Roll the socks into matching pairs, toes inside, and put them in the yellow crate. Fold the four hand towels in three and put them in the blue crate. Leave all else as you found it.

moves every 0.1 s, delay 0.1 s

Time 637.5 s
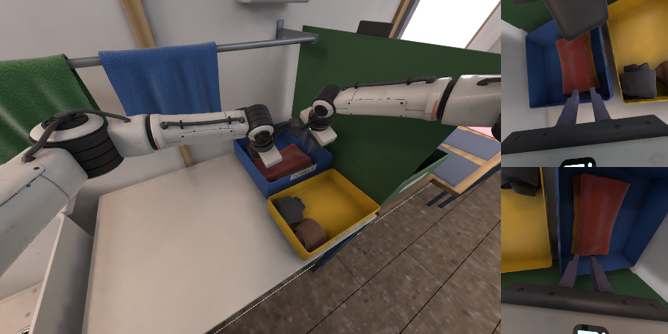C545 R557607384513589544456466583028e590524297 L516608362518587546544534417028e435542302 E500545

R496488492512503501500e517493490 L495487498513503502500
R496487492514503502500e518496490 L494487498513503502500
R496488493514502503500e516497491 L495488498513502502500
R496488493513502503500 L495488499513502503500
R496488492513503503500 L496488498513502503500
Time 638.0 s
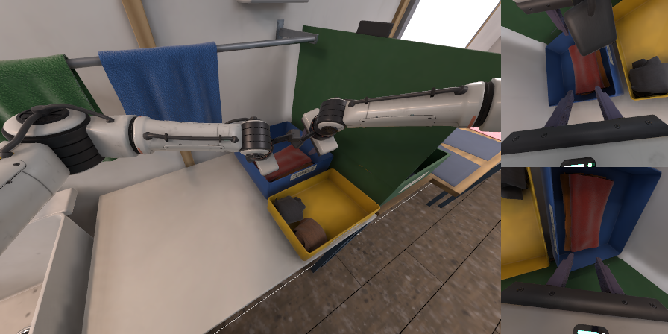C545 R555601380512578561461447575054e598520292 L514602361517576563539553425054e430540302 E500545

R496489491513503503500 L495489498513502503500
R496490491513502503500 L495490498513501503500
R497490491513502503500 L495490497513501503500
R497490491513502503500 L496490497513501504500e501497501
R497490491513501503500 L495490498513501504500e503497501
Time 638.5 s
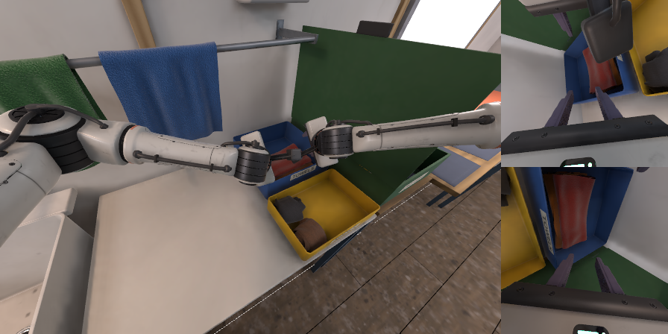C545 R553595375511559580469426559054e605522288 L511595360515557581532575441054e428539301 E500545

R497491491513501504500 L496490497513501504500e504499501
R497491491513501504500 L495491497513500504500e506501501
R497491490513501504500 L495491497514500504500
R498492490513501504500 L496491497513500505500
R498492489514500504500 L496491497513499505500
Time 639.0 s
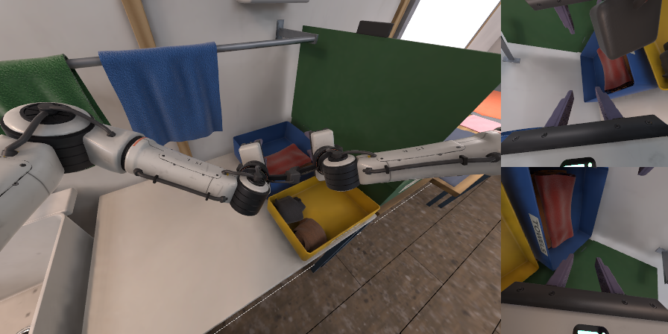C545 R551590370509540591475412541054e609528287 L509590358513538592525588460054e430538302 E500545

R497492489514500504500 L496492496513499504500
R498493489513500504500e505520498 L495493496513499504500
R498493489513499504500e504522498 L495493496513499505500
R499493488513499504500e502519498 L496493496513499505500e506503501
R499494488513499504500e500521498 L496494496513498505500e513503501
